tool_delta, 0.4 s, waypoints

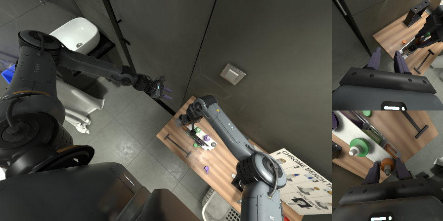R 138 776 181, 0 100 0, -98 0 -17, 46. L 22 700 337, 74 67 -2, -2 0 -100, 38. Base. Camera 1814, 0 95 32, 100 0 0

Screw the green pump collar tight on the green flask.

R501499473500500481503 B500500500
